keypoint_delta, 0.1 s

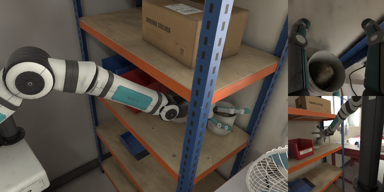R 307 502 671, 92 18 34, 27 30 -91, 158, tips 0 -91 146, 86 -28 146, 53 73 146, -53 74 146, -85 -28 146. Camera 947, 0 57 82, 100 -1 0

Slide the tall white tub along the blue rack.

R500500500t500500499i495502502m497495502r503495502l504501501
